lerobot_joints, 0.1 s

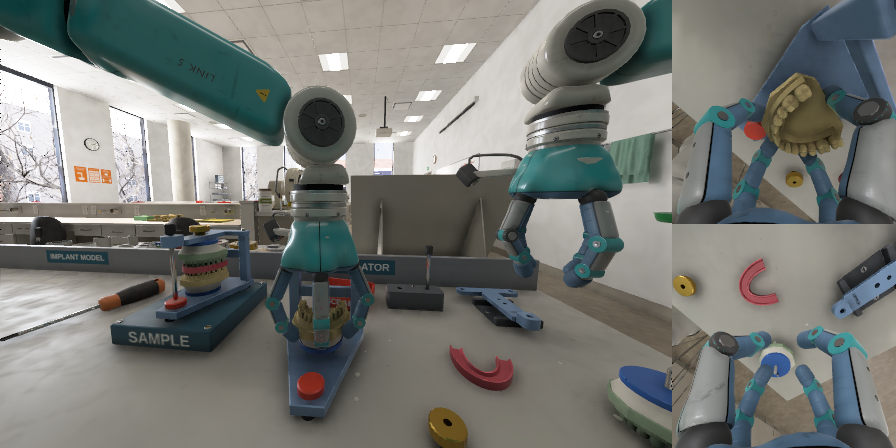R joints 96 75 -83 121 -75 82 -22, 394 -259 128, 0 0 -100, -7 -100 0, 38, tips 0 -25 123, 25 0 123, 0 26 123, -26 0 123. L joints 110 25 -98 93 -71 66 84, 410 -7 56, 0 -1 -100, 100 1 0, 55, tips 0 53 123, 30 0 122, 0 -15 122, -29 0 122. Torso joints 387. Base. Camera 169 -7 202, 99 -7 -11, -7 -100 0
{"right_j1.pos": 96.2, "right_j2.pos": 75.0, "right_j3.pos": -82.5, "right_j4.pos": 120.9, "right_j5.pos": -75.4, "right_j6.pos": 82.3, "right_j7.pos": -21.6, "right_grip.pos": 30, "right_thumb_x.pos": 0.0, "right_thumb_y.pos": -25.2, "right_thumb_z.pos": 123.1, "right_index_x.pos": 25.3, "right_index_y.pos": 0.0, "right_index_z.pos": 122.6, "right_middle_x.pos": 0.0, "right_middle_y.pos": 25.8, "right_middle_z.pos": 123.2, "right_ring_x.pos": -25.7, "right_ring_y.pos": 0.0, "right_ring_z.pos": 123.4, "left_j1.pos": 109.9, "left_j2.pos": 25.0, "left_j3.pos": -98.5, "left_j4.pos": 93.2, "left_j5.pos": -71.1, "left_j6.pos": 65.5, "left_j7.pos": 83.7, "left_grip.pos": 43, "left_thumb_x.pos": 0.0, "left_thumb_y.pos": 53.3, "left_thumb_z.pos": 122.8, "left_index_x.pos": 30.0, "left_index_y.pos": 0.0, "left_index_z.pos": 122.2, "left_middle_x.pos": 0.0, "left_middle_y.pos": -14.9, "left_middle_z.pos": 122.0, "left_ring_x.pos": -28.7, "left_ring_y.pos": 0.0, "left_ring_z.pos": 121.8, "t1.pos": 387.0, "forward.pos": 0.0, "left.pos": 0.0, "turn_left.pos": 0.0}

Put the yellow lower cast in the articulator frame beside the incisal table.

{"right_j1.pos": 96.2, "right_j2.pos": 75.0, "right_j3.pos": -82.5, "right_j4.pos": 120.9, "right_j5.pos": -75.4, "right_j6.pos": 82.3, "right_j7.pos": -21.5, "right_grip.pos": 30, "right_thumb_x.pos": 0.0, "right_thumb_y.pos": -24.9, "right_thumb_z.pos": 123.1, "right_index_x.pos": 25.4, "right_index_y.pos": 0.0, "right_index_z.pos": 122.6, "right_middle_x.pos": 0.0, "right_middle_y.pos": 25.9, "right_middle_z.pos": 123.6, "right_ring_x.pos": -25.6, "right_ring_y.pos": 0.0, "right_ring_z.pos": 123.5, "left_j1.pos": 109.4, "left_j2.pos": 24.8, "left_j3.pos": -99.0, "left_j4.pos": 93.1, "left_j5.pos": -71.6, "left_j6.pos": 64.9, "left_j7.pos": 84.6, "left_grip.pos": 32, "left_thumb_x.pos": 0.0, "left_thumb_y.pos": 30.9, "left_thumb_z.pos": 121.1, "left_index_x.pos": 8.0, "left_index_y.pos": -2.0, "left_index_z.pos": 113.2, "left_middle_x.pos": 4.0, "left_middle_y.pos": 4.1, "left_middle_z.pos": 111.0, "left_ring_x.pos": -10.7, "left_ring_y.pos": -2.0, "left_ring_z.pos": 114.8, "t1.pos": 387.0, "forward.pos": -0.1, "left.pos": 0.0, "turn_left.pos": 0.0}
